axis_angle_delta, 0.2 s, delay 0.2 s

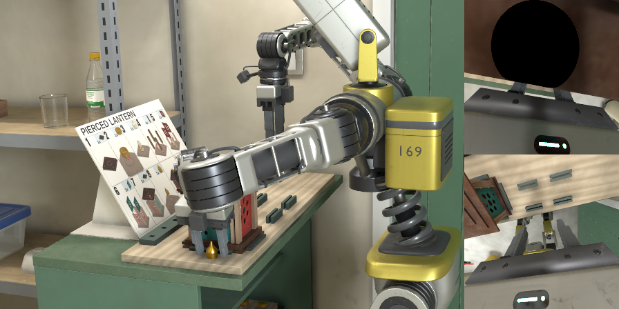R 295 -109 1074, 0 -1 -100, 5 -100 1, 59. L 323 198 885, 2 -27 -96, -100 -4 0, 45. Base. Camera -365 1546 1440, 41 -88 -23, -91 -42 -4

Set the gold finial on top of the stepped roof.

right position: 0.0 0.0 0.0
left position: 0.0 0.0 0.0; gripper: 0.5
base: 0.0 0.0 0.0
